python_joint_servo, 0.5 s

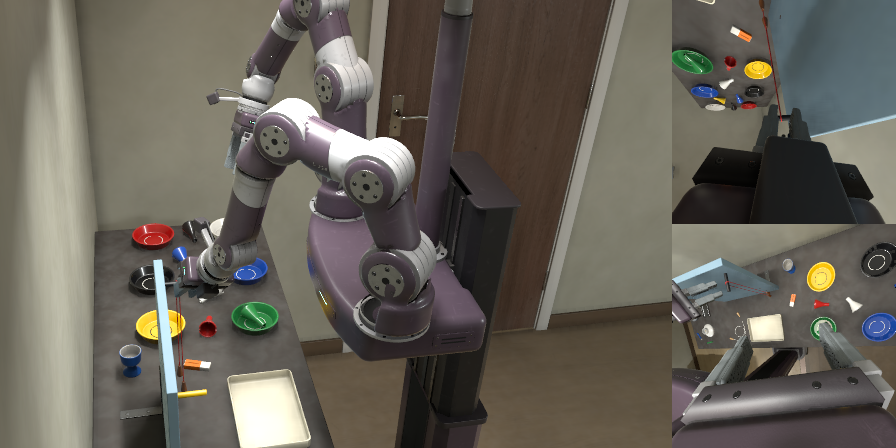R joints 64 7 11 126 33 50 90, 256 -382 468, 31 31 -90, 7 -95 -30, 94. L joints -37 18 48 100 155 30 -17, 387 -122 333, 38 -56 -74, 92 24 29, 19. Torso joints 926. Camera 446 1210 1281, -22 -83 -51, -97 22 6
right.servo_j([1.120, 0.117, 0.198, 2.193, 0.572, 0.874, 1.578])
right.gripper.move(0.094)
left.servo_j([-0.654, 0.311, 0.841, 1.754, 2.704, 0.519, -0.300])
left.gripper.move(0.019)
torso.move(0.926)

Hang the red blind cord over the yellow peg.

left.servo_j([-0.683, 0.407, 0.844, 1.654, 2.744, 0.517, -0.313])
